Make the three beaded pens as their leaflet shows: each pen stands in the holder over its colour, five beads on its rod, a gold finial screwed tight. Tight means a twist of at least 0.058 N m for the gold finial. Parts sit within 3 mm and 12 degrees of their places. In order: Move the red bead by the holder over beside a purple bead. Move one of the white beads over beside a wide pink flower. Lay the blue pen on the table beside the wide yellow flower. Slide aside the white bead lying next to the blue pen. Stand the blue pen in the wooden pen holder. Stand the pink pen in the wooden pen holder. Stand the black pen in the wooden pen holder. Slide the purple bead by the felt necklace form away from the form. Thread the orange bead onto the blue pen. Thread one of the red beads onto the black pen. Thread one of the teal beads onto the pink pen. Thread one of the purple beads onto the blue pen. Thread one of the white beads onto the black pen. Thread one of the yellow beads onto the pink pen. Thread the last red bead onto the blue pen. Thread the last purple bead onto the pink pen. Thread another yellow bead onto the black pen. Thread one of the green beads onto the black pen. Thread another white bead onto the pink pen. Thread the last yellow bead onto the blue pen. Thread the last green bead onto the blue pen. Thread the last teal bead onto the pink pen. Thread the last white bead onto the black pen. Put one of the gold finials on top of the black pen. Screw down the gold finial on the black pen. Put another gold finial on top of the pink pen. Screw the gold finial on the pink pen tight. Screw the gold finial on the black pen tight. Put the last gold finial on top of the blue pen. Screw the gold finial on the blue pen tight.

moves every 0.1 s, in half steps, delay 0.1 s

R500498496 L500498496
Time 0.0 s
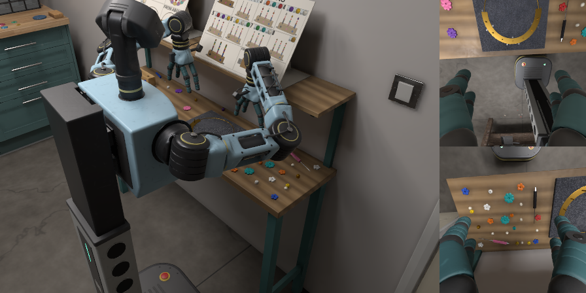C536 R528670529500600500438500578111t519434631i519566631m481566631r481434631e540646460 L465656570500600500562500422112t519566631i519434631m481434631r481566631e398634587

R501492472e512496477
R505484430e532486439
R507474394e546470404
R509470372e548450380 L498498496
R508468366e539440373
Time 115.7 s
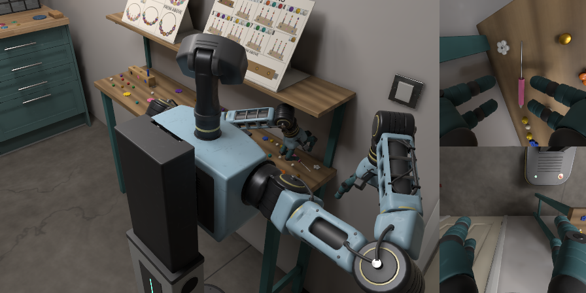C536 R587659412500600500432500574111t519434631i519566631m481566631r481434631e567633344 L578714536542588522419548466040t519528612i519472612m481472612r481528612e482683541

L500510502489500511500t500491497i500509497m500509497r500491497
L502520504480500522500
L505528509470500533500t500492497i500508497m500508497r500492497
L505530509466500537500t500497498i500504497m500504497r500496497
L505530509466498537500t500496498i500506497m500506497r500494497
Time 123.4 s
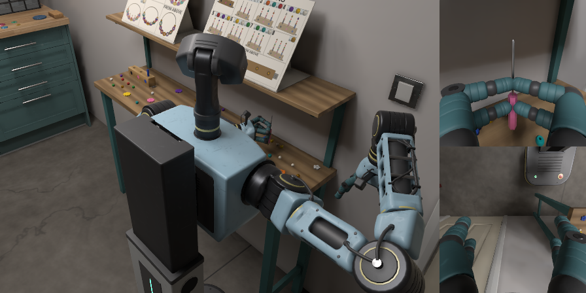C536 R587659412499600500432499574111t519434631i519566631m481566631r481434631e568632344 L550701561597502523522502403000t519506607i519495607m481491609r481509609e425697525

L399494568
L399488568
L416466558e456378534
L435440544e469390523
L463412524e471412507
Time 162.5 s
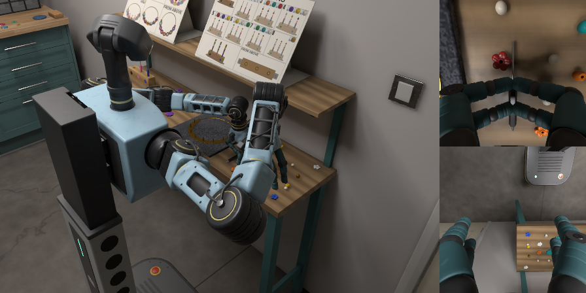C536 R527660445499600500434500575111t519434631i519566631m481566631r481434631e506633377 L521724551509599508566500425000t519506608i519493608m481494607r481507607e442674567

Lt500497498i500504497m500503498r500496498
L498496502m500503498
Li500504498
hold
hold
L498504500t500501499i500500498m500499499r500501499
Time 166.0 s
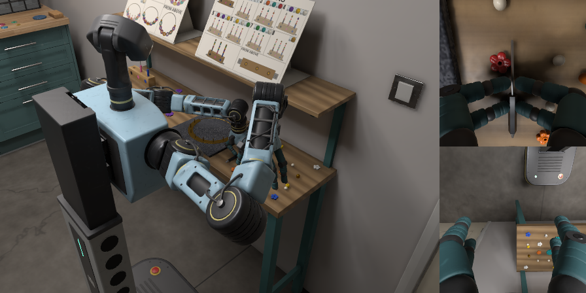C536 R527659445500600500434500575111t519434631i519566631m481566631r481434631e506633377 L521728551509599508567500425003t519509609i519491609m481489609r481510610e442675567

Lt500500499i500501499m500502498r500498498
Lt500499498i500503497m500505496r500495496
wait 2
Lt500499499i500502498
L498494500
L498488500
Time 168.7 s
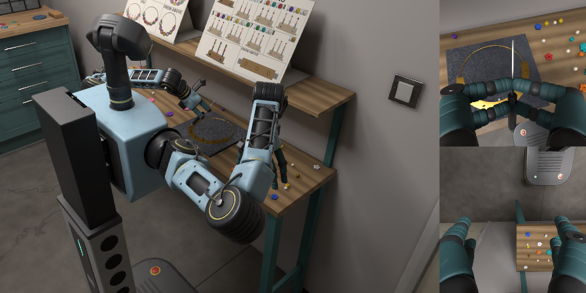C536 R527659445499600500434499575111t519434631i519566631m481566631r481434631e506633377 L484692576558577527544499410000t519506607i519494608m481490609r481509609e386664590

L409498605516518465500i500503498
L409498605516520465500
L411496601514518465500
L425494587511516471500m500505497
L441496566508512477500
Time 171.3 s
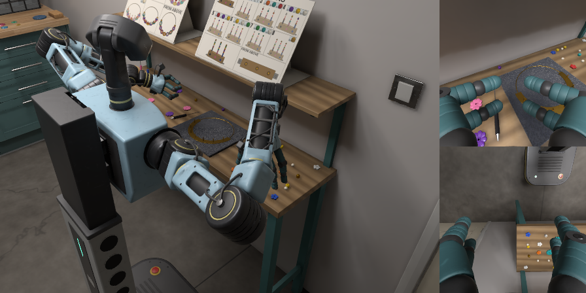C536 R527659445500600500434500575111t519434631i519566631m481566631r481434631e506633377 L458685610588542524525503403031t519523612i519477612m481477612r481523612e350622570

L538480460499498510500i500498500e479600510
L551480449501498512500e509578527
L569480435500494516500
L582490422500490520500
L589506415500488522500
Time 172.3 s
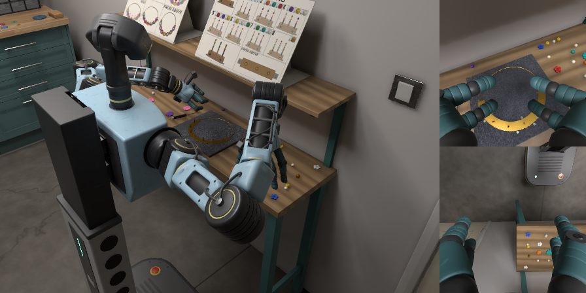C536 R527659445500600500434500575111t519434631i519566631m481566631r481434631e506632377 L487688582570564531534508406040t519528612i519472612m481472612r481528612e380661590

L590548403494490523500
L592548405494490523500
L592548405494490523500
L590548405492492521500
L590548405492492521500
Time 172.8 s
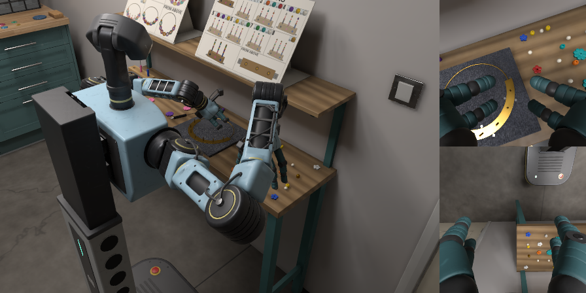C536 R527659445500600500434500575111t519434631i519566631m481566631r481434631e506632377 L506698563556576533540510409040t519528612i519472612m481472612r481528612e416671585

L590550407490492521500
L590548407490492521500
L590550407488492519500
L588550406488492519500
L570540427489494513500
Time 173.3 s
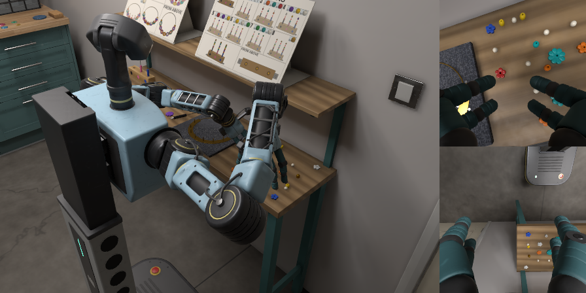C536 R527659445500600500434500575111t519434631i519566631m481566631r481434631e506632377 L524708546542585531544511411040t519528612i519472612m481472612r481528612e438673571

L541522454
L516508482496500502500
L502502496
hold
hold
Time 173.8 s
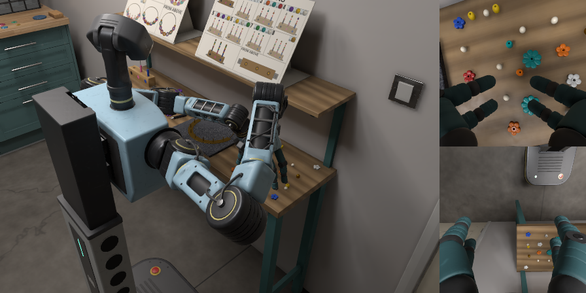C536 R527659445500600500433500575111t519434631i519566631m481566631r481434631e506632377 L533713536536589528545510411040t519528612i519472612m481472612r481528612e448672560

hold
B500505500
B501514500
B501523500
B501532500
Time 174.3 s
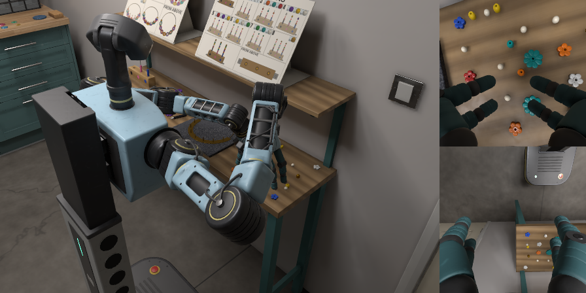C536 R525660447499600501434499575111t519434631i519566631m481566631r481434631e503632381 L531713538536589528545510411040t519528612i519472612m481472612r481528612e444672565

B502540500
B503548500
B503554501
B502559501
B503564501
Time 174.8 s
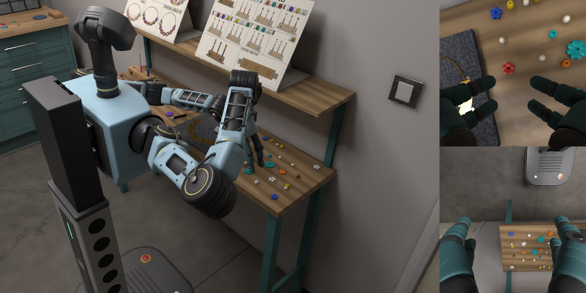C536 R511660464499600500433499575111t519434631i519566631m481566631r481434631e491632397 L517713555536589528545510411040t519528612i519472612m481472612r481528612e432672580

B503568500
B503570500
B503571500
B503570501
B503569501
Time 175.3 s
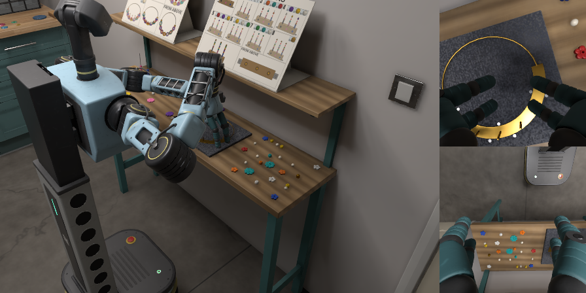C536 R488659493500600500433500575111t519434631i519566631m481566631r481434631e467632425 L494713584536589528545509411040t519528612i519472612m481472612r481528612e409672608

B503566501
B503562500
B503557500
B503551500
B502544500
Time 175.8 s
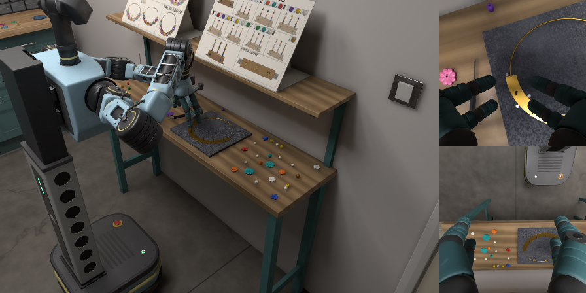C536 R466659520500600500433500574111t519434631i519566631m481566631r481434631e445632451 L472713611536589528546509411040t519528612i519472612m481472612r481528612e387672634

B502536500
B501528500
B501519500
B500510500
hold
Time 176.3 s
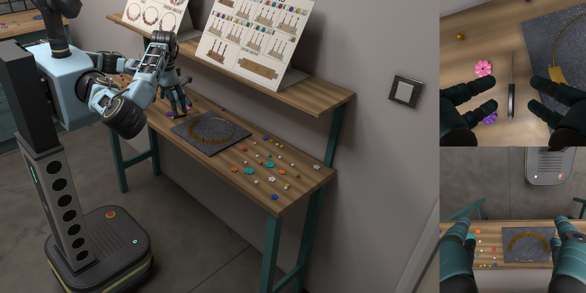C536 R454659534500600500433500574111t519434631i519566631m481566631r481434631e434632465 L460713625536589528546509411040t519528612i519472612m481472612r481528612e375672648

hold
hold
hold
hold
L500512504491500509500t500496497i500504497m500504497r500496497
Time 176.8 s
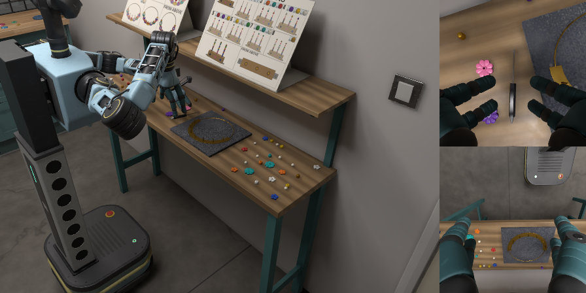C536 R455660534499600500433499574111t519434631i519566631m481566631r481434631e434632466 L460713625536589528546510411040t519528612i519472612m481472612r481528612e375672649

L503526506482500520500t500499500i500501500m500502500r500498500
L505538509475502528500t500497499i500505498m500505498r500495498
L505540509473502529500t500497498i500502498m500503498r500498498
L503540508473500527500t500498498m500501498
L501536506478500522500t500498499i500502499m500503499r500498499
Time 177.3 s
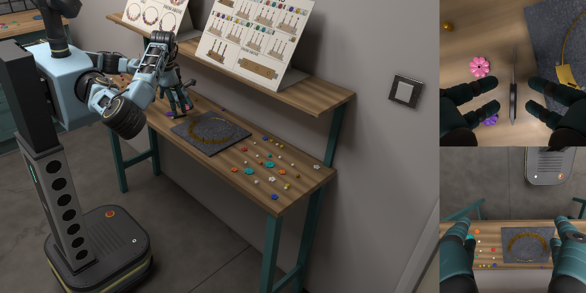C536 R454660534500600500433500574111t519434631i519566631m481566631r481434631e434632466 L461720626521596515544505410032t519524610i519476610m481477610r481524610e378672644

L502532504482500516500t500499499i500502499m500502499r500498499
L500530502489500511500t500497499i500505498m500504498r500495498
L498526502t500499499i500502499m500501499r500498499
L498522502498500502500t500497499i500504498m500504498r500496498
L498516502t500499500i500501500m500500501r500499500
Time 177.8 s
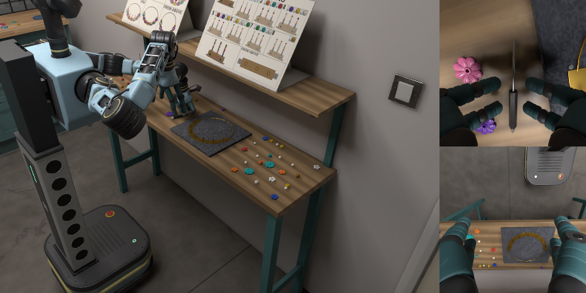C536 R454660534500600500433500574111t519434631i519566631m481566631r481434631e434632466 L461726626511599505544500410026t519522608i519479608m481479608r481521608e380671641

L498512500t500498499i500503499m500503499r500497499
Lt500500501i500500501m500500501r500500501
Lt500498499i500503499m500503499r500497499
Lt500500501i500499501m500499501r500501501
Lt500496501i500504501m500504501r500496501
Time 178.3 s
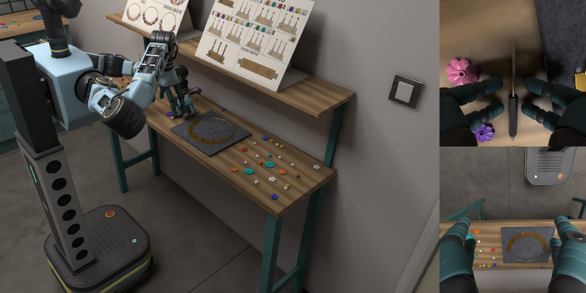C536 R454660534500600500433500574111t519434631i519566631m481566631r481434631e434632466 L461729626511599505544500410022t519519608i519482608m481482608r481518608e380672640

Lt500496501
Lt500496501i500504501m500504501r500496501
Lt500495500i500505500m500504500r500496500
Lt500495500i500505500m500504500r500496500
Lt500495500i500505500m500504501r500496501
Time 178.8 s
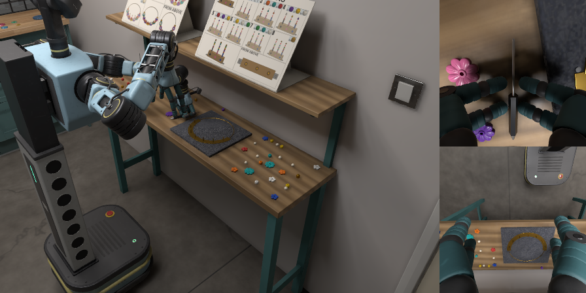C536 R454660534500600500433500574111t519434631i519566631m481566631r481434631e434632466 L461729626511599505544500410011t519514609i519487609m481487608r481514608e380672640

Lt500495500i500505500m500504501r500498501
Lt500495500i500505500m500499500r500501500
Lt500495500i500505500
Lt500500499i500500499m500501499r500498499
Lt500500498i500502498m500505498r500495498
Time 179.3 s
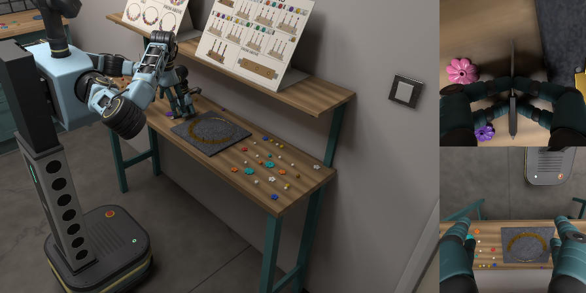C536 R454660534500600500433500574111t519434631i519566631m481566631r481434631e434632466 L461729626511599505544500410000t519507609i519493609m481488608r481513609e380672640

Lt500499498i500502497r500495498
Lm500505498
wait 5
L498496502
L498490502500502500500
L498486500
L496486500
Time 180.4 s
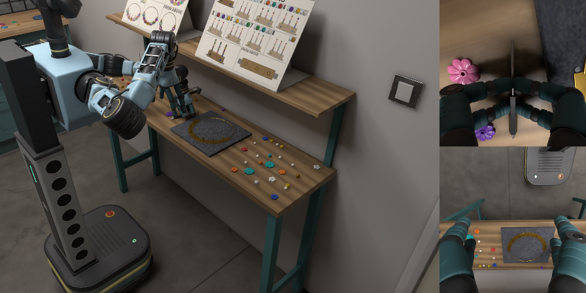C536 R454660534500600500433500574111t519434631i519566631m481566631r481434631e434632466 L461728627511599505543500410000t519507608i519493607m481491608r481510608e380672640

L498488500i500502499m500503499r500497499
Lt500498499
L498496500i500503499
hold
Lr500499500
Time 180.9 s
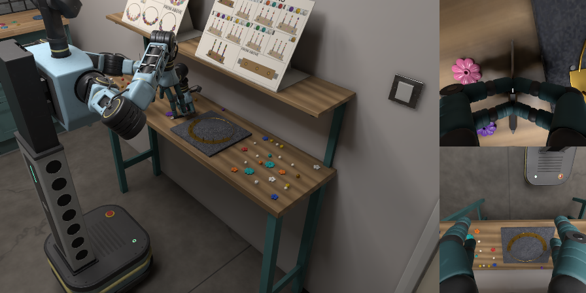C536 R454659534500600500433500574111t519434631i519566631m481566631r481434631e434632466 L461726627511599505543500410000t519506608i519494608m481493607r481508607e380671640

hold
Lt500499500i500502499
L498498500500498500500t500504501i500496500m500495501r500504501
L498502500t500510501i500490501m500490502r500509502
L498506498t500510501i500488501m500489502r500511502
L498508498t500508500r500508501
hold
L496502500i500498500
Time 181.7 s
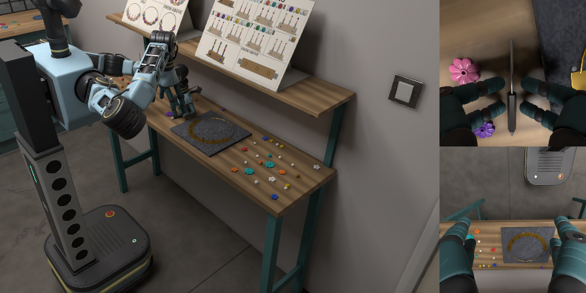C536 R454660534500600500433500574111t519434631i519566631m481566631r481434631e434632466 L462727626511599505544500410019t519517609i519483609m481483609r481518609e380671640

hold
hold
hold
Lt500495500i500505500m500505500r500495500
hold
Lt500495500i500505500m500505500r500495500
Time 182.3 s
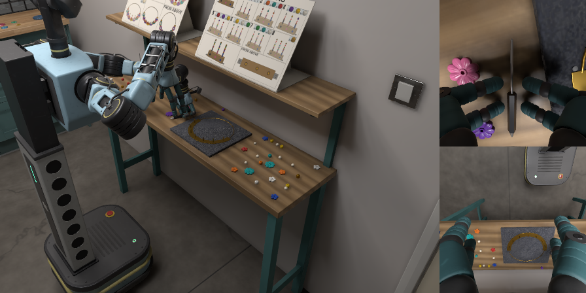C536 R454660534500600500433500574111t519434631i519566631m481566631r481434631e434632466 L461728626511599505544500410019t519517609i519482609m481482609r481518609e380671640

Lt500495500i500505500m500505500r500495500
Lt500495500i500505500m500505500r500495500
Lt500495500i500505500m500505500r500495500
Lt500495500i500505500m500505500r500495500
Lt500495500i500505500m500500499r500500499
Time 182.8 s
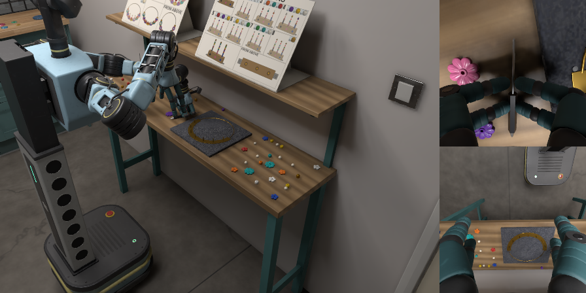C536 R454659534500600500433500574111t519434631i519566631m481566631r481434631e434632466 L461728626511599505544500410002t519508609i519491609m481490610r481510610e380671640

Lt500500499i500501500m500502499r500499499
Lt500500499i500502498m500504497r500496497
Lt500499498i500503497m500506497r500494497
Lr500495497
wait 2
Lm500504497
L498498500
L498496500
hold
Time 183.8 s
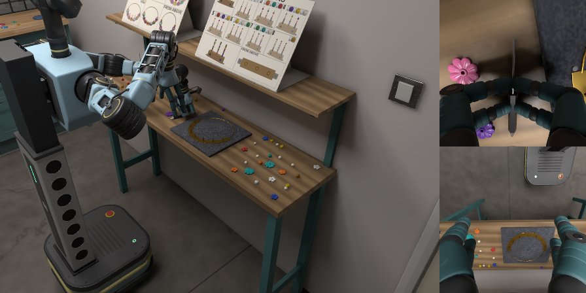C536 R454660534500600500433500574111t519434631i519566631m481566631r481434631e434632466 L461728626511599505544500410000t519506608i519493608m481491609r481510609e380671640

L498494500i500502498m500505497r500495497
L498492500
L498488500i500503497m500506496r500494496
L496484502t500498498i500504497
L496478502m500507495r500493495
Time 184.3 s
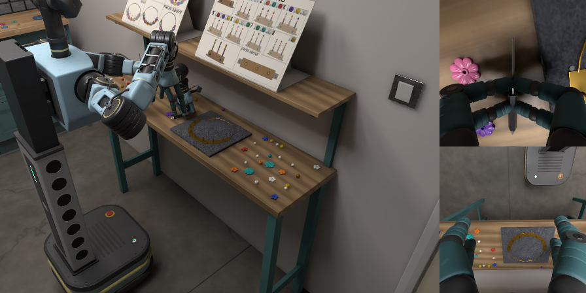C536 R454660534499600500433500574111t519434631i519566631m481566631r481434631e434632466 L462726626511599505544500410000t519506608i519494608m481491609r481509609e380671640

L496474500t500497498i500505497
L496478500500502500500r500492495
Li500504497
L498494500
hold
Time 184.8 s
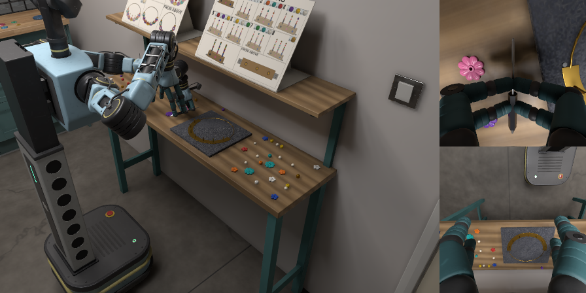C536 R454660534499600500433500574111t519434631i519566631m481566631r481434631e434632466 L461723626511599505543500410000t519506607i519494607m481491609r481509609e380670641

hold
hold
B500503500
B499513500
B497528500
B495541500
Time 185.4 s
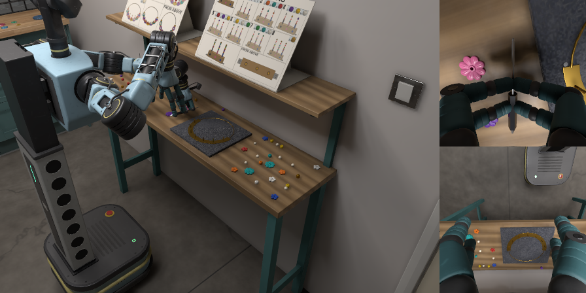C536 R453660535499600501433499574111t519434631i519566631m481566631r481434631e430632470 L460723628510599506543501410000t519506607i519494607m481491609r481509609e376670645

B494551501
B494558501
B494561501
B494559500
B494554500
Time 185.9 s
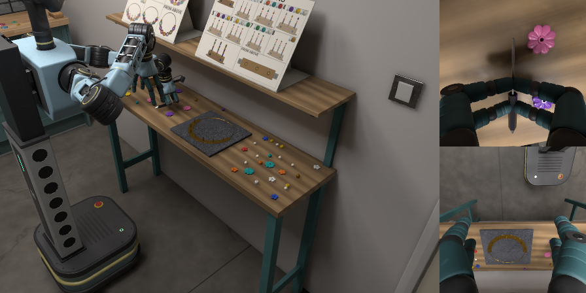C536 R430659556500600500433500574111t519434631i519566631m481566631r481434631e407632490 L437722649511599505543500410000t519506607i519494607m481491609r481509609e354669665

B495545500
B496533501
B498519500
hold
hold
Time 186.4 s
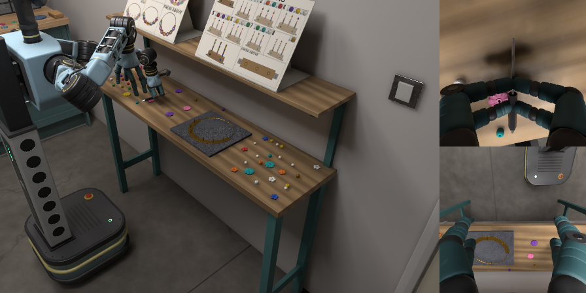C536 R415659569500600500433500574111t519434631i519566631m481566631r481434631e396632500 L422722661511599505543499410000t519506607i519494607m481491609r481509609e342669675

hold
hold
hold
hold
hold
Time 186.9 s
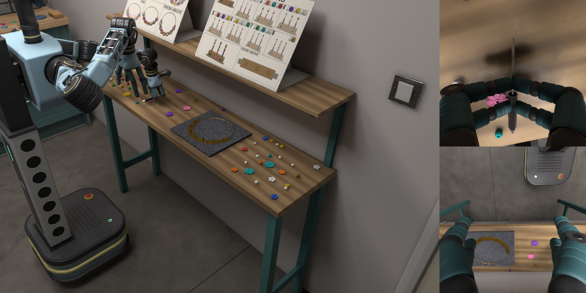C536 R416659568500600500433500574111t519434631i519566631m481566631r481434631e396632500 L423722661511599505543500410000t519506607i519494607m481491609r481509609e342669675

hold
hold
hold
hold
L474488521505506492500
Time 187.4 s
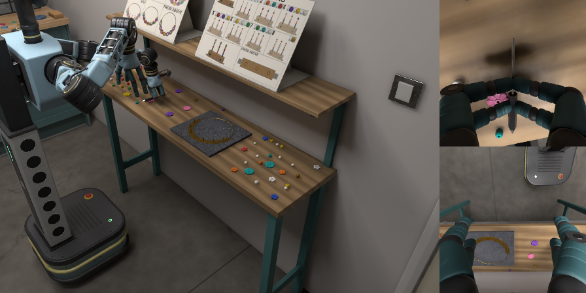C536 R416660568499600500433500574111t519434631i519566631m481566631r481434631e396632500 L423722660511599505543500410000t519506607i519494607m481491609r481509609e342669675

L448478541509512487500
L426470557514516481500
L417468564514518479500
L415466566512518479500
L417466564512520479500
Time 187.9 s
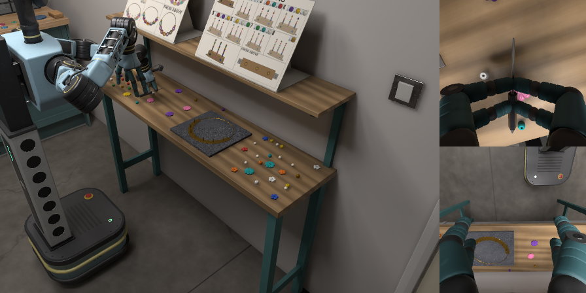C536 R416659568499600500433499574111t519434631i519566631m481566631r481434631e396632500 L414718668521597511536502407000t519506607i519494607m481491609r481509609e331673689

L417466564510520479500e392506571
L417466564510520479500
L417466564508518479500
L417466564506518477500
L423464564507518475500
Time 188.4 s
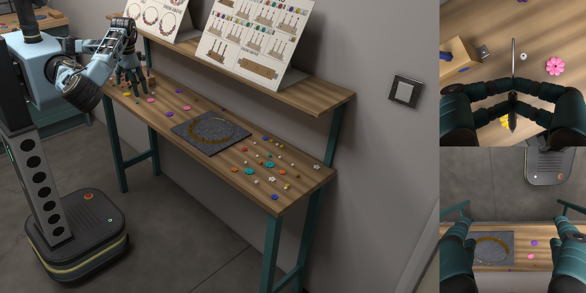C536 R416659568499600500433499574111t519434631i519566631m481566631r481434631e396632500 L398711682538591514524505403000t519506607i519494607m481491609r481509609e308673705

L431464563507516473500
L446464559507512467500
L462464554508506463500
L477462552508502457500
L485462549509500453500
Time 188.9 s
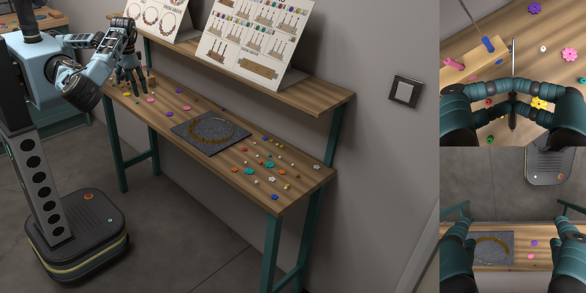C536 R416659568499600500433499574111t519434631i519566631m481566631r481434631e396632500 L386704694558580514515505401000t519506607i519494607m481491609r481509609e282670711

L489462549507498450500
L491462547507498450500
L493462548507498450500
L493462548507498448500
L491462547507498448500
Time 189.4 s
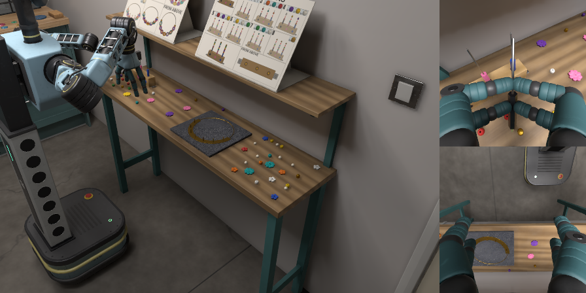C536 R416659568499600500433499574111t519434631i519566631m481566631r481434631e396632500 L385695706583552518519505402000t519506607i519494607m481491609r481509609e262666708

L492462543507500448500e451524471
L494464542507502450500e460564456
L494468544505500452500e470594443
L491468549505498452500e480602436
L489468553505496450500e491596435
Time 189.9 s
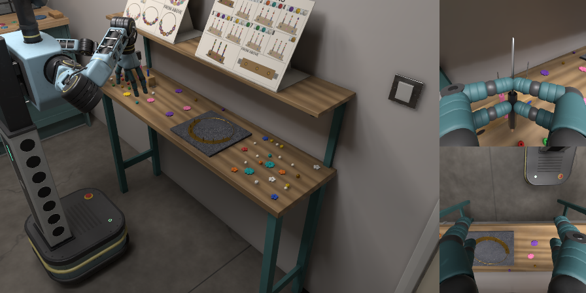C536 R416659568499600500433500574111t519434631i519566631m481566631r481434631e396632500 L385687713595523519519502402000t519506607i519494607m481491609r481509609e255673703

L488476541504496462500e497572447
L491488527502496476500
L495496512
hold
hold
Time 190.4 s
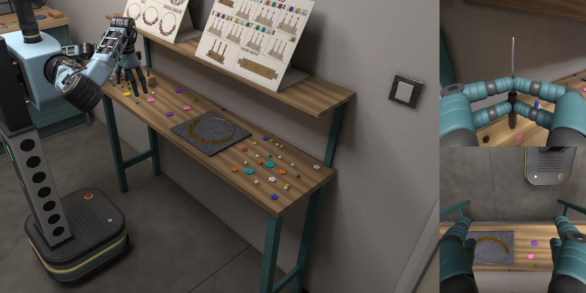C536 R416659568500600500433500574111t519434631i519566631m481566631r481434631e396632500 L383682721598501520520500402000t519506607i519494607m481491609r481509609e254685694

hold
L498512520
L500524540
L500534556
L500536560
